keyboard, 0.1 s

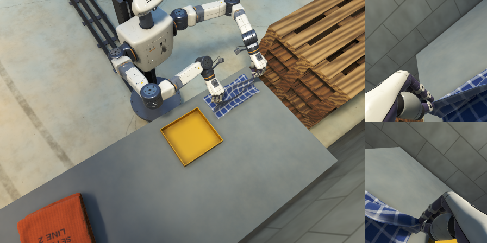R 218 1084 622, 12 98 -17, 55 -21 -81, 0, tips 14 41 125, 22 53 126, 3 52 125, -12 47 122, -27 49 110. L 449 1085 781, 12 98 -17, -55 21 81, 0, tips 16 -38 126, 22 -51 126, 4 -47 126, -12 -47 121, -28 -49 110. Base. Camera 2006, 2 91 40, 100 -2 0

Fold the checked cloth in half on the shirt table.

R> a2 f2 w4 L> a3 f2 w4
